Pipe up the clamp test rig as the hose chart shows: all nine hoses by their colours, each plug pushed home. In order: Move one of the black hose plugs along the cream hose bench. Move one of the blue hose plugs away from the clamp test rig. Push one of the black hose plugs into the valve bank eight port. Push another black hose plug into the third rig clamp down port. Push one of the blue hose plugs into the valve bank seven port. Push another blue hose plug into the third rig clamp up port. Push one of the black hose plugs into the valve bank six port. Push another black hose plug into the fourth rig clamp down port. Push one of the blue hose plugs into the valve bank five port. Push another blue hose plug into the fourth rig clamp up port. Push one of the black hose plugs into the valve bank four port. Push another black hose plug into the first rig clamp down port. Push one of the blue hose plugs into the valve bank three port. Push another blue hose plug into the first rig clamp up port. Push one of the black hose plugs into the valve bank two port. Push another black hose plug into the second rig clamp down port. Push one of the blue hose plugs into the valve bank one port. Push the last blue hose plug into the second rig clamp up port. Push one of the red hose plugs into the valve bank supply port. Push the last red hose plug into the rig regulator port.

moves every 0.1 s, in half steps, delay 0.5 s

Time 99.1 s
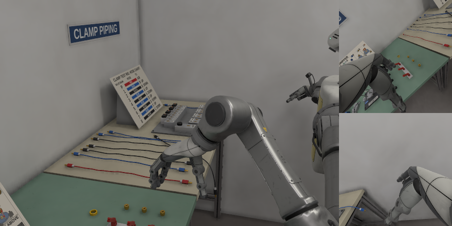C519 R663623674423551538548507587073t509490633i516612634m506547580r489543571e746634577 L506606417500600500589500455104t509510633i525388635m507387635r489387631e577612359

R342440396532438531500e455514569
R319434379574428503500e427510608
R319436359601426495500
R344446349608432500500
R376458349603438508500
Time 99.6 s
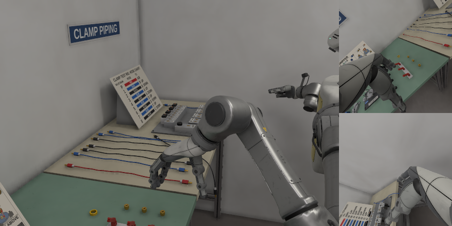C519 R631608660402500520519528594073t509490633i516612634m506547580r489543571e741638583 L506606417500600500589500455104t509510633i525388635m507387635r489387631e577612359

R403468352598442515500
R426480355597444520500
R453478346582442526500e390484570
R482470328560436532500e375518542
R503478317548434530500e360536522
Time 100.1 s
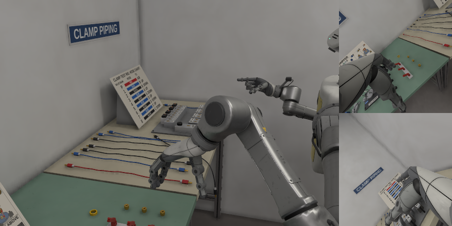C519 R587594622409505459461459582073t509490633i516612634m506547580r489543571e717639612 L506606417500600500589500455104t509510633i525388635m507387635r489387631e577612359

R511498319548436522500e350534514
R512522334555440515500e343520509
R506542351561446510500e340504503
R500554372564456505500e342490499
R493562392567466502500e344478493
